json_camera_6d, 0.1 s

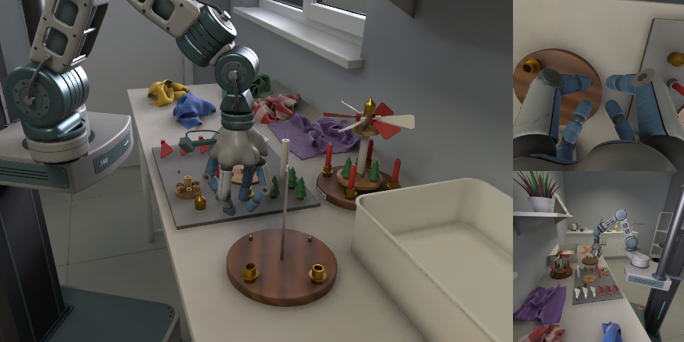R -38 59 881, -2 89 45, 38 -41 83, 38, tips 0 -28 157, 28 0 157, 0 28 158, -28 0 157. Base. Camera 563, 3 -89 -45
{"arm": {"position": [-0.038, 0.059, 0.881], "rotation": [-0.923, -0.189, 0.334, 0.383, -0.406, 0.830], "gripper": 0.038, "thumb": [0.000, -0.028, 0.157], "index": [0.028, 0.000, 0.157], "middle": [0.000, 0.028, 0.158], "ring": [-0.028, 0.000, 0.157]}, "base": [0.000, 0.000, 0.000]}

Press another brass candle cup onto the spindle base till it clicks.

{"arm": {"position": [-0.026, 0.026, 0.934], "rotation": [-0.936, -0.183, 0.301, 0.351, -0.419, 0.837], "gripper": 0.038, "thumb": [0.000, -0.028, 0.157], "index": [0.028, 0.000, 0.157], "middle": [0.000, 0.029, 0.158], "ring": [-0.028, 0.000, 0.157]}, "base": [0.000, 0.000, 0.000]}
